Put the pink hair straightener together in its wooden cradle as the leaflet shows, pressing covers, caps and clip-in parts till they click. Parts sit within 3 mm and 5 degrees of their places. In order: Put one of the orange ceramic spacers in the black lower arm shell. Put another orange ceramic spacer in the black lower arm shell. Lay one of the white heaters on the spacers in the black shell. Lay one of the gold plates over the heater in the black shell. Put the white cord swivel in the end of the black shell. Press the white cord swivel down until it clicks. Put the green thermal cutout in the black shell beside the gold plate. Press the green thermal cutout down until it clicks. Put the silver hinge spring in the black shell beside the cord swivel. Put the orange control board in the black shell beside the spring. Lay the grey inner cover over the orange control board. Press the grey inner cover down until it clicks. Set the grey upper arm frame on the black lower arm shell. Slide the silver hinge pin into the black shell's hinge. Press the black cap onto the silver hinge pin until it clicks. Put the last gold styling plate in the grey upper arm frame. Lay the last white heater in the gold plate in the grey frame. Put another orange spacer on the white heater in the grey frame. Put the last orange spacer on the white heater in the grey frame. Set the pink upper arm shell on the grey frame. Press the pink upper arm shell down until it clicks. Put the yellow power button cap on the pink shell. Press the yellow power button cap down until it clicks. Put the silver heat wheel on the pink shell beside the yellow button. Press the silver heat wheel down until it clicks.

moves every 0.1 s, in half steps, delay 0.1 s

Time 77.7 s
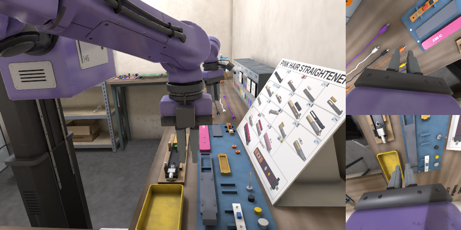C519 R506560350500600501599500489014e448480294 L542567480506600496416503445022e481487539

R526504407 L528524409504548502500
R519514431 L526526415504548504500
R512514461 L524526425504548504500
R505510480 L519526433504548502500
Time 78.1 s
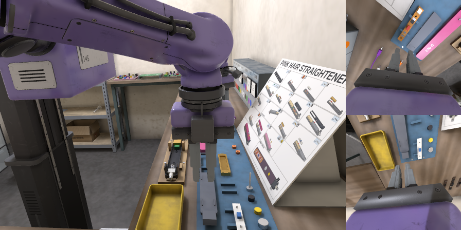C519 R511560334500600500599500489014e442481292 L546571465503600497405502470022e492488526

L516526447504546502500
L512528459504546502500
L507530474504540502500
L505532486502532502500
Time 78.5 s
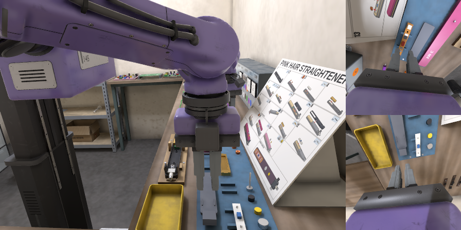C519 R511561331500600500599500489014e442482292 L549575455501600499400501496022e498490516

L502524494502520500500
hold
hold
hold
